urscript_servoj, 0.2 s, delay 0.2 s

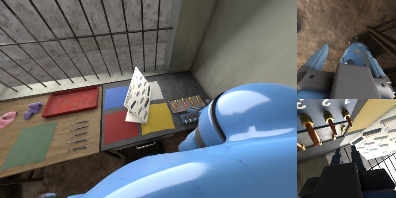R joints 79 2 103 58 -109 115, 319 -497 966, 75 34 -57, -22 94 27, 26. L joints 73 0 108 0 -108 -28, 180 550 883, 0 0 -100, 71 -71 0, 94. Torso joints 745. Base. Head -25 54. Camera 96 -30 1661, 53 -24 -81, -41 -91 0
servoj([1.3744, 0.0284, 1.7996, 1.0148, -1.8962, 1.9990]) # right
rq_move(184) # right
servoj([1.2799, -0.0046, 1.8807, -0.0029, -1.8786, -0.4961]) # left
rq_move(0) # left
set_torso([0.745])
set_base([0.000, 0.000, 0.0000])
set_head([-0.4276, 0.9469])

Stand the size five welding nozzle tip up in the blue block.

servoj([1.1439, 0.0828, 1.8256, 0.7530, -1.9311, 2.1935]) # right
servoj([1.2801, -0.0041, 1.8798, -0.0026, -1.8784, -0.4962]) # left
